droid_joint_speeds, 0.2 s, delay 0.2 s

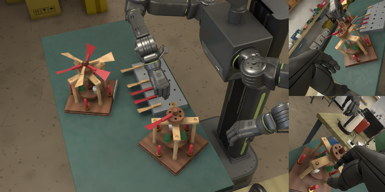R joints 102 16 -89 100 113 -55 -19, 395 121 226, -1 3 -100, -17 99 3, 12, tips 13 22 105, 13 57 106, 5 36 61, -9 34 54, -18 33 49. L joints 72 137 -60 128 136 -67 -44, 236 422 263, 0 0 -100, -82 58 0, 36, tips 12 -15 104, 18 -63 105, 3 -64 105, -10 -64 102, -23 -66 92. Torso joints 663. Base. Camera 739 935 1233, -21 -62 -75, -94 33 -1

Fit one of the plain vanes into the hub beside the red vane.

[-0.14, 0.66, -0.23, 0.51, -0.19, 0.16, -0.14, 0.85, 0.000, 0.000, 0.000, 0.000, 0.000, 0.000, 0.000, 0.000, 0.000, 0.000, 0.000, 0.000, 0.000, 0.000, 0.000, 0.00, 0.00, -0.02, 0.00, -0.01, 0.01, -0.01, 0.55, 0.000, 0.000, 0.000, 0.000, 0.000, 0.000, 0.000, 0.000, 0.000, 0.000, 0.000, 0.000, 0.000, 0.000, 0.000, 0.005, 0.000, 0.000, 0.00]
